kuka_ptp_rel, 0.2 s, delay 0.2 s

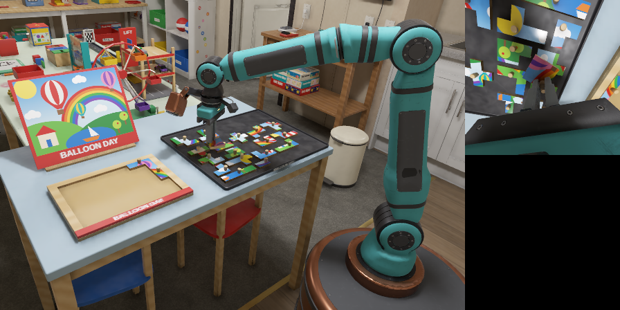R joints -61 7 102 0 71 11, 383 571 862, 1 0 -100, -76 65 -1, 11. Camera -649 838 1422, 82 -28 -50, -29 -96 6

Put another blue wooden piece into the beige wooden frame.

PTP_REL {A1 -2.10, A2 2.60, A3 -3.38, A4 -0.40, A5 0.87, A6 -13.38}
GRIP(0.0)
